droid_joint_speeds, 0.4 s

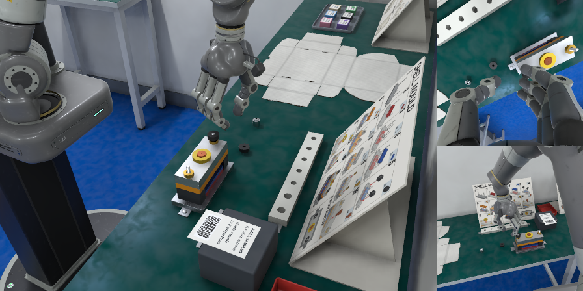R joints -51 17 -31 110 -12 68 115, 489 179 146, -3 -7 -100, -44 -89 8, 37, tips 0 -31 176, 30 29 178, 0 29 178, -30 29 178. Torso joints 667. Camera 870 -525 670, -40 68 -61, 88 47 -5

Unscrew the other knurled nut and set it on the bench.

[-0.12, 0.01, -0.33, 0.06, 0.22, 0.08, 1.53, 0.76, 0.000, 0.000, 0.000, 0.000, 0.000, 0.000, 0.000, 0.000, 0.000, 0.000, 0.000, 0.000, 0.000]
